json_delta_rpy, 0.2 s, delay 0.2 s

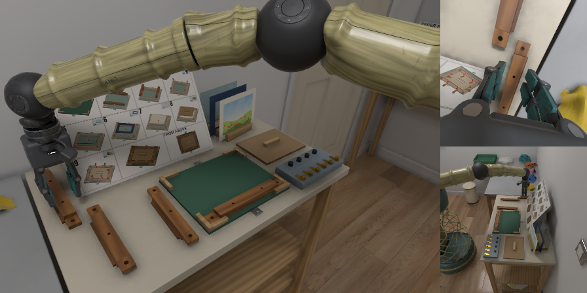R 902 243 861, 0 -1 -100, 0 100 -1, 42. Camera 289 323 1316, 63 -58 -52, -65 -76 5

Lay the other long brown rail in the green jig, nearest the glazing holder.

{"arm": {"position": {"x": 2.6, "y": 3.0, "z": -13.6}, "rotation": {"roll": 0.4, "pitch": -0.3, "yaw": 0.0}}}
